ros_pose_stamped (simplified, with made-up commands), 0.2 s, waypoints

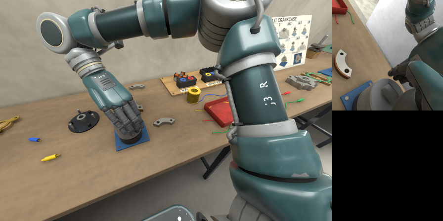R 387 4 95, -1 0 -100, -86 -51 1, 96, tips 15 -12 123, 21 105 124, 4 105 125, -13 106 122, -27 100 104. Base. Head -20 45. Camera 129 -29 352, 66 -24 -71, -34 -94 0
pose: {position: {x: 0.3869, y: 0.0043, z: 0.0945}, orientation: {x: 0.870, y: -0.493, z: -0.005, w: 0.002}}
gripper: {position: 0.0960}
thumb: {thumb_x: 0.0153, thumb_y: -0.0125, thumb_z: 0.1227}
index: {index_x: 0.0211, index_y: 0.1050, index_z: 0.1243}
middle: {middle_x: 0.0037, middle_y: 0.1054, middle_z: 0.1252}
ring: {ring_x: -0.0129, ring_y: 0.1059, ring_z: 0.1217}
little: {little_x: -0.0274, little_y: 0.1005, little_z: 0.1044}
base: {forward: 0.0000, left: 0.0000, turn_left: 0.000}
head: {pan: -0.350, tilt: 0.784}

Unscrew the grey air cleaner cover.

pose: {position: {x: 0.3846, y: 0.0028, z: 0.0936}, orientation: {x: 0.707, y: -0.707, z: -0.005, w: 0.001}}
thumb: {thumb_x: 0.0153, thumb_y: -0.0127, thumb_z: 0.1225}
index: {index_x: 0.0210, index_y: 0.1050, index_z: 0.1243}
middle: {middle_x: 0.0038, middle_y: 0.1060, middle_z: 0.1251}
ring: {ring_x: -0.0128, ring_y: 0.1066, ring_z: 0.1216}
little: {little_x: -0.0282, little_y: 0.1042, little_z: 0.1020}
base: {forward: -0.0001, left: -0.0001, turn_left: 0.000}
